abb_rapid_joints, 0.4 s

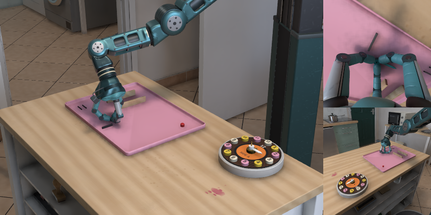R joints -7 48 32 38 -93 72, 580 129 5, 0 0 -100, 38 -92 0, 11, tips 0 -15 136, 11 7 136, -12 7 136. Torso joints 680. Base. Camera 684 1746 860, -15 -88 -45, -98 18 -2
MoveAbsJ [-6.9,48.4,32.0,38.2,-92.5,71.9], vmax, fine, tool0;
g_MoveTo 11.0;
Set_thumb [0.0,-14.5,135.8];
Set_index [11.3,6.5,136.3];
Set_middle [-12.0,6.9,136.0];
Set_torso [680.0];
Set_base [0.0,0.0,0.0];

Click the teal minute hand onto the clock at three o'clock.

MoveAbsJ [-6.5,37.8,58.3,39.5,-99.3,76.2], vmax, fine, tool0;
g_MoveTo 0.0;
Set_thumb [0.0,-12.3,134.3];
Set_index [5.9,3.9,132.2];
Set_middle [-7.5,4.2,132.8];
